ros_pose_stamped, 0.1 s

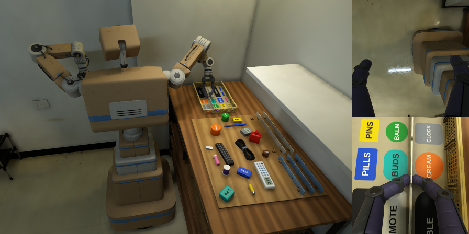R 220 -554 29, -56 7 -83, 7 100 4, 0, tips 0 -7 146, 0 9 147. L 307 270 95, 0 0 -100, 0 -100 0, 126, tips 0 75 146, 0 -74 147. Base. Camera -1102 -66 882, 78 -15 -60, -18 -98 1
right_pose: {position: {x: 0.2196, y: -0.5536, z: 0.0293}, orientation: {x: -0.027, y: -0.955, z: -0.030, w: 0.293}}
right_gripper: {position: 0.0000}
right_thumb: {thumb_x: 0.0000, thumb_y: -0.0073, thumb_z: 0.1461}
right_index: {index_x: 0.0000, index_y: 0.0090, index_z: 0.1469}
left_pose: {position: {x: 0.3069, y: 0.2704, z: 0.0953}, orientation: {x: 1.000, y: 0.001, z: -0.001, w: 0.001}}
left_gripper: {position: 0.1261}
left_thumb: {thumb_x: 0.0000, thumb_y: 0.0746, thumb_z: 0.1460}
left_index: {index_x: 0.0000, index_y: -0.0740, index_z: 0.1466}
base: {forward: 0.0000, left: 0.0000, turn_left: 0.000}

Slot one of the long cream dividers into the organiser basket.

right_pose: {position: {x: 0.2194, y: -0.5538, z: 0.0285}, orientation: {x: -0.027, y: -0.955, z: -0.030, w: 0.293}}
right_gripper: {position: 0.0052}
right_thumb: {thumb_x: 0.0000, thumb_y: -0.0099, thumb_z: 0.1459}
right_index: {index_x: 0.0000, index_y: 0.0109, index_z: 0.1466}
left_pose: {position: {x: 0.3069, y: 0.2704, z: 0.0953}, orientation: {x: 1.000, y: 0.001, z: -0.001, w: 0.000}}
